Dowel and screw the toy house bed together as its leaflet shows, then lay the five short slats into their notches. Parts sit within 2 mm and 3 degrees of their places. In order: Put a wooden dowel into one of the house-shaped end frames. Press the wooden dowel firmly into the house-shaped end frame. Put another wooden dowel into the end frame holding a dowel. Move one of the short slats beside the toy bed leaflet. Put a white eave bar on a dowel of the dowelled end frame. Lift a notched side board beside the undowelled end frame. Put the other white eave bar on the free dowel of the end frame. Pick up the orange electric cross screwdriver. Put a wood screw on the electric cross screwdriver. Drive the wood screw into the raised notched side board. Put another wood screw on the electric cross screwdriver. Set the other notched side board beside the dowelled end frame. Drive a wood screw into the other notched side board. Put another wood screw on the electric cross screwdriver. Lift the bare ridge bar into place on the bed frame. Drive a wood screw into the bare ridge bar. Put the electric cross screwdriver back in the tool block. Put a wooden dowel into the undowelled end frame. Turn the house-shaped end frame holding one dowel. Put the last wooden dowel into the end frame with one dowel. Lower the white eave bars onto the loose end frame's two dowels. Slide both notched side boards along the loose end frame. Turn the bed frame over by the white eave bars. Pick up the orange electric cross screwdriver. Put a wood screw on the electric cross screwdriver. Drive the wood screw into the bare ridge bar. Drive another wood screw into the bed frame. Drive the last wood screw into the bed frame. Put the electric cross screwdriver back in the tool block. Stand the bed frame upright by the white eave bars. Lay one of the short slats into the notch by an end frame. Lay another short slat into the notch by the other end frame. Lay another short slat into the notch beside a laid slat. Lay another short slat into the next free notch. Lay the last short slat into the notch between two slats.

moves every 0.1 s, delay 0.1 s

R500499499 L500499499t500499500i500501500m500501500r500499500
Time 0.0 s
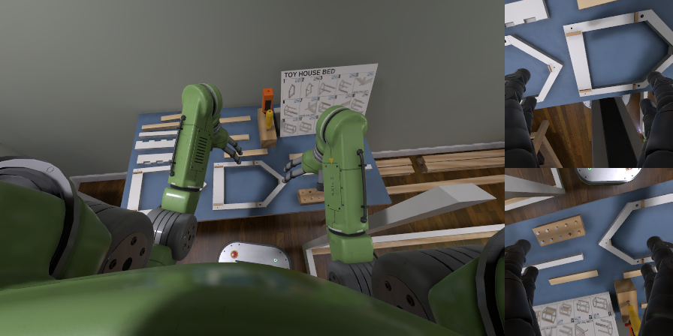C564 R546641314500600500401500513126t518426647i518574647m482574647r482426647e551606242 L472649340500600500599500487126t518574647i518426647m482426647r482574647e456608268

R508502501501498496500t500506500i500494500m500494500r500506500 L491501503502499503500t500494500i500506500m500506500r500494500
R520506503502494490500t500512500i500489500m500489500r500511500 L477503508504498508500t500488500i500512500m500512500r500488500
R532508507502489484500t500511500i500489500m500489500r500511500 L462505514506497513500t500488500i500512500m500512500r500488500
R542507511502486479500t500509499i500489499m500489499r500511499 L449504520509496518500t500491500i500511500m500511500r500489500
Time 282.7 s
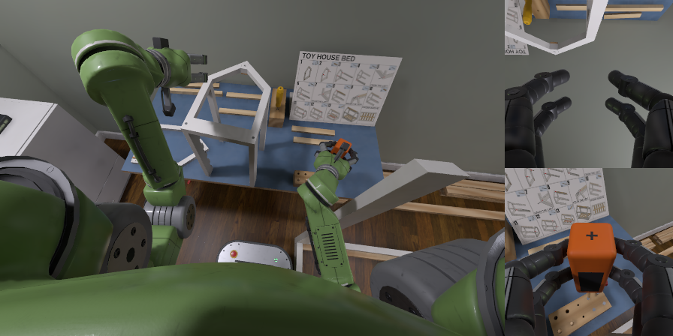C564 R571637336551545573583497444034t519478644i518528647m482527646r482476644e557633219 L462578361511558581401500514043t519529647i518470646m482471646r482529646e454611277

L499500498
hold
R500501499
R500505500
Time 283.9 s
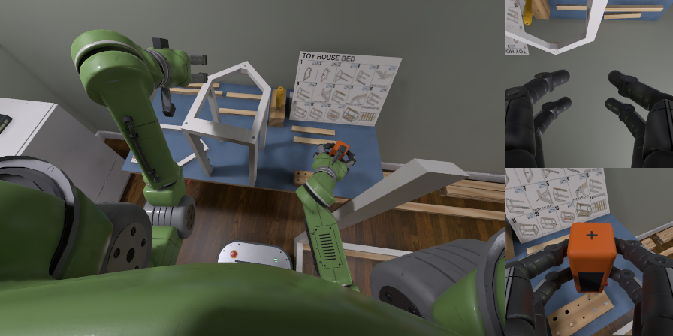C564 R572641336551545573583497444034t519478644i518528647m482527646r482476643e557633218 L462578361511558581401500514043t519529647i518470646m482471646r482529646e455612278

R500503500
R501497500
R501492500
R500485499
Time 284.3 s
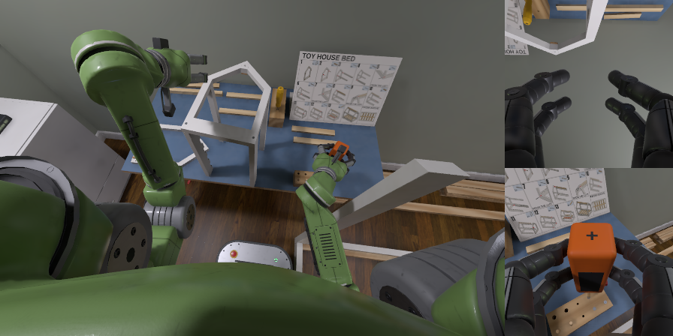C564 R572641336551546573583496444034t519478644i518528647m482527646r482476644e557633218 L462578361511558581401500514043t519529647i518470646m482471646r482529646e454611277

R499481499
R499478498
R500477499
R500479499
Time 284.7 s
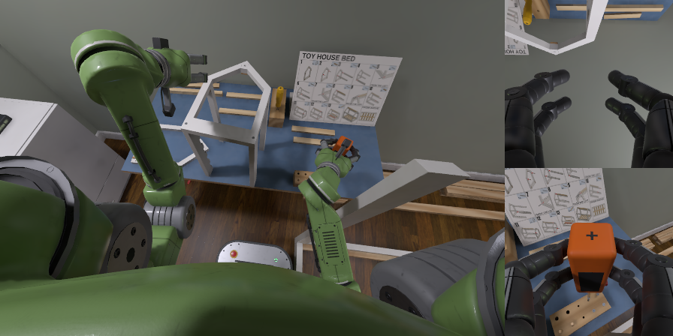C564 R572633336551546573583496444034t519478644i518528647m482527646r482476644e557633220 L462578361511558581401500514043t519529647i518470646m482471646r482529646e454611277

R500484499
hold
R500497499
hold
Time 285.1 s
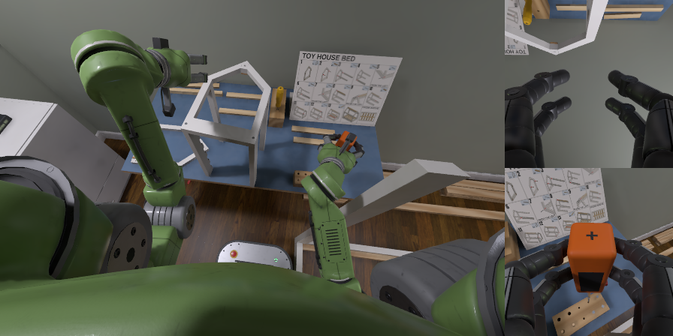C564 R572628336551546573583496444034t519478644i518528647m482527646r482476644e556633223 L462578361511558581401500514043t519529647i518470646m482471646r482529646e454611277

hold
R485493496498493500500
R471488493496485499500
R461486490495478499500
R456487487494472499500
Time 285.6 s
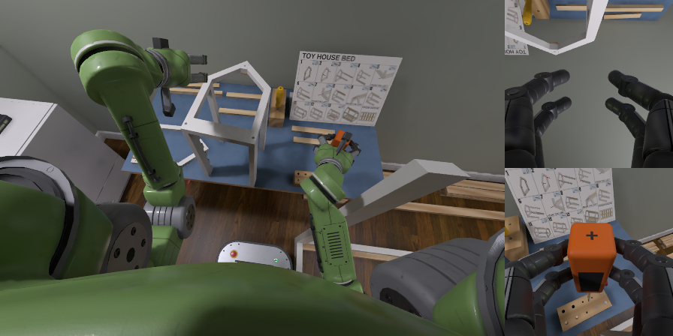C564 R563626335541548578590494457034t519478644i518528647m482527646r482476644e558631220 L462578361511558581401500514043t519529647i518470646m482471646r482529646e454611277

R455489484494469500500e507485478
R457492482495469500500
R458495480496468500500
R459499478496468499500
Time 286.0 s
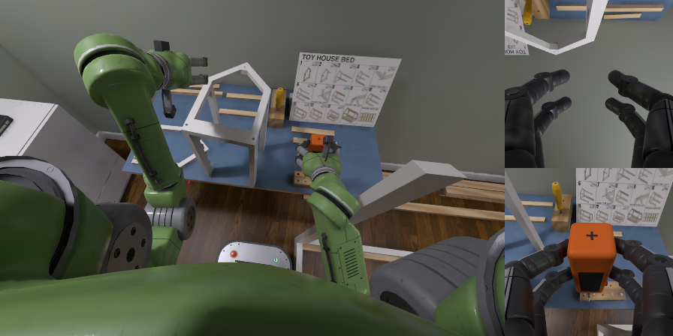C564 R543624329505555583600491501034t519478644i518528647m482527646r482476644e560627212 L462580361511558581401500514043t519529647i518470646m482471646r482529646e454613277

R459501476497468500500
R458504474497468501500
R458507471498468502500
R457510468499467502500
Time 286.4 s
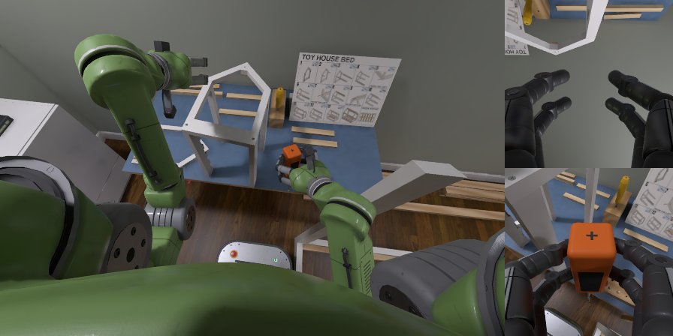C564 R527625320472559576591491540034t519478644i518528647m482527646r482476644e559625206 L462580361511558581401500514043t519529647i518470646m482471646r482529646e454613277

R455513465500468503500
R455515463500470504500i500444463r500551465
R456517462500472504500
R457520461500474504500
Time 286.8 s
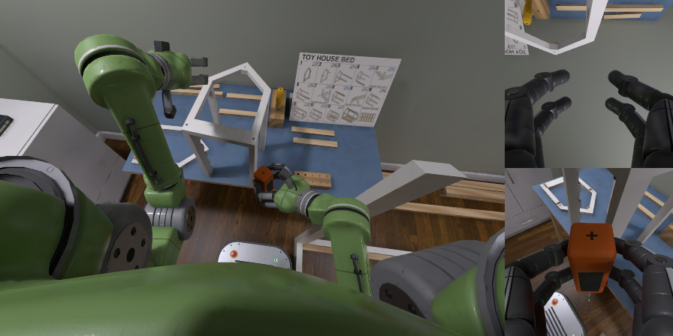C564 R508630305440557555564493576034t519478644i518528647m482527646r482476644e561623201 L462580361511558581401500514043t519529647i518470646m482471646r482529646e454613277

R458522460500477504500
R460522459500479505500
R461523458500481505500
R462525457500483504500
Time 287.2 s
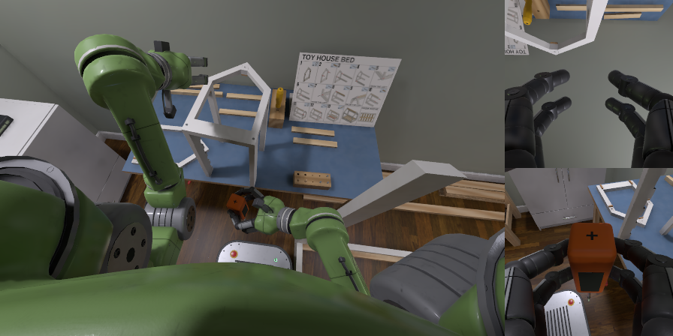C564 R487641286420553529532496595034t519478644i518528647m482527646r482476644e576622203 L462580361511558581401500514043t519529647i518470646m482471646r482529646e454613277

R463526457500485504500
R464526457500487504500
R466526459500490503500
R469524461500492503500
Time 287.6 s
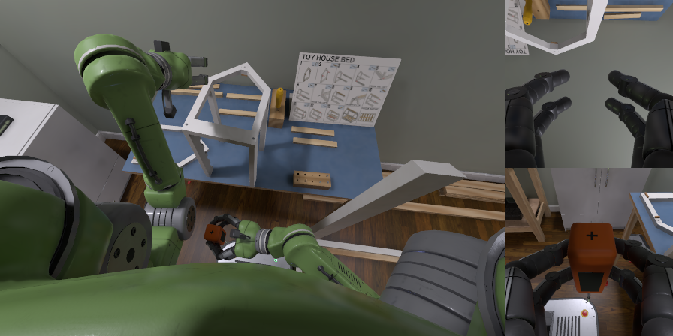C564 R472651270414549514514496599034t519478644i518528647m482527646r482476644e587624214 L462580361511558581401500514043t519529647i518470646m482471646r482529646e454613277

R474520466500493503500
R480516473499495502500
R489509483499497501500
R496503493
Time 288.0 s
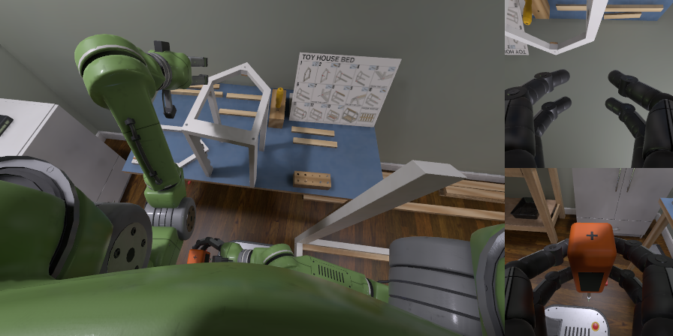C564 R461660256411546506505497600034t519478644i518528647m482527646r482476644e590627230 L462580361511558581401500514043t519529647i518470646m482471646r482529646e454613277

hold
hold
hold
R500499499
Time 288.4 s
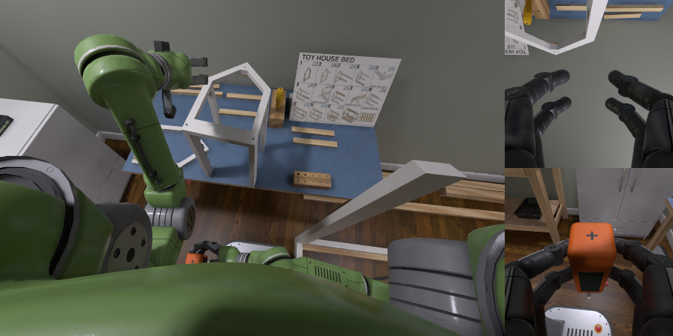C564 R460661254411545504503497600034t519478644i518528647m482527646r482476644e590628231 L462580361511558581401500514043t519529647i518470646m482471646r482529646e454613277

B502502500
B507510500
B515521500
B523532500
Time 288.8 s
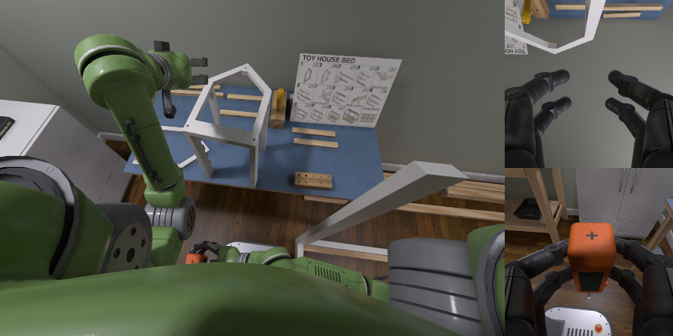C564 R459660255411545505503497600034t519478644i518528647m482527646r482476644e589628232 L462579362511557581401499514043t519529647i518470646m482471646r482529646e454613278

B529540500
B533546500
B536550500
B536550500
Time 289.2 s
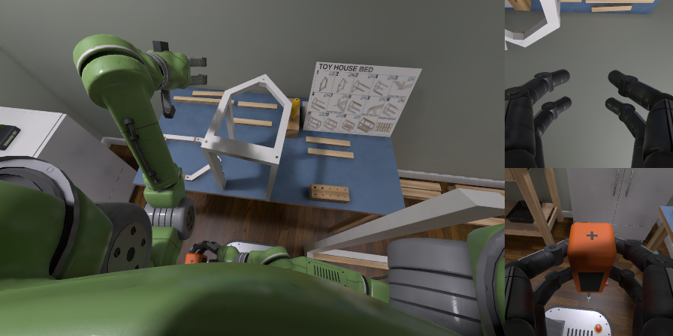C564 R460661254411545504503497600034t519478644i518528647m482527646r482476644e590628231 L462580361511558581401500513043t519529647i518470646m482471646r482529646e455613277

B535548500
B531544501
B527537501
Rr499551464 B520528500
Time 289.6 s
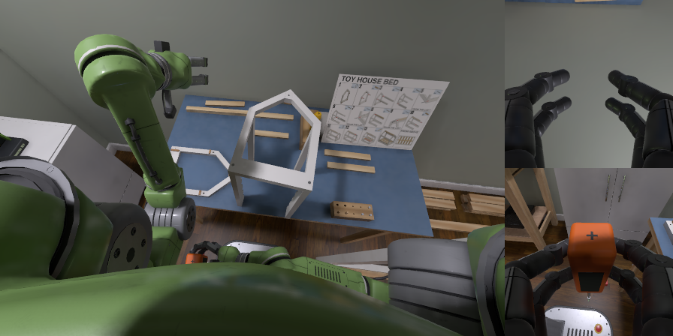C564 R460661254411546504503497600034t519478644i518528647m482527646r482476644e592628229 L463580361511558581401500514043t519529647i518470646m482471646r482529646e457613274

B513518500
B506508500
hold
hold
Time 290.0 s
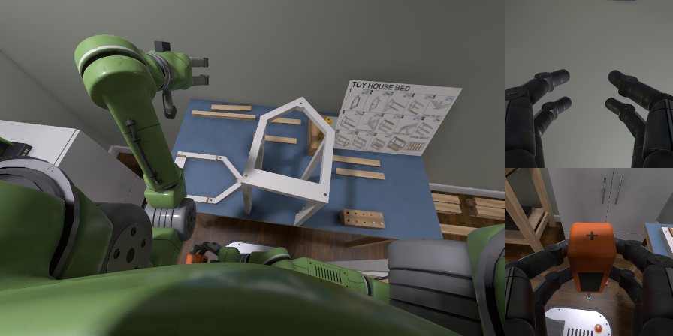C564 R461661253411546504503497600034t519478644i518528647m482527646r482476643e592627230 L463580360511558581401500514043t519529647i518470646m482471646r482529646e456612275

hold
hold
hold
hold
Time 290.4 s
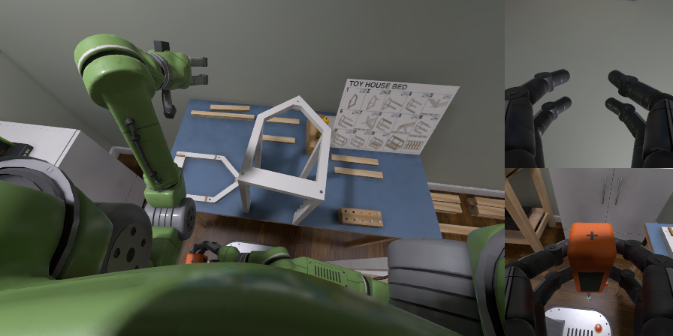C564 R460661254411545504503497600034t519478644i518528647m482527646r482476643e589628232 L462580361511558581401499514043t519529647i518470646m482471646r482529646e454613277

hold
hold
hold
R501501499 L501501499
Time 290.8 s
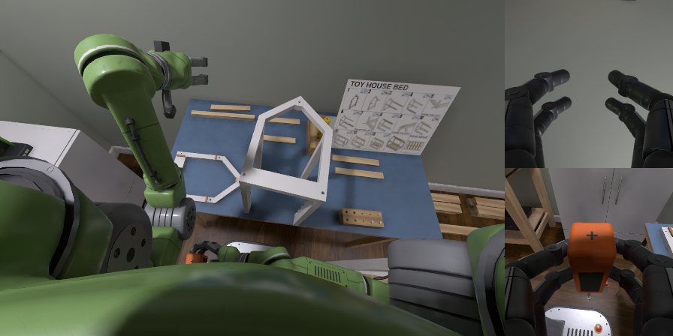C564 R460661254411545504503497600034t519478644i518528647m482527646r482476643e590628231 L462580361511558581401500514043t519529647i518470646m482471646r482529646e454613277

R500507500e500508500 L500508499e500508500
R499515500e500517500 L499516499e500516500
R500522499e500521500 L499523500e500522499
R500526499e500521500 L500526500e500525497
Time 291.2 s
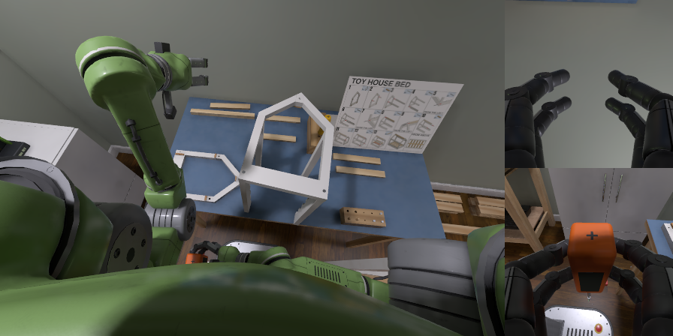C564 R460661254411545504503497600034t519478644i518528647m482527646r482476643e590628231 L462581361511558581401500514043t519529647i518470646m482471646r482529646e454613276

R501524499e500521500 L500524499e500524498
R500520499e500521500 L501520499e500521501
R500519500e500521500 L500518499e500520501
R500518500e500521500 L500519499e500520501
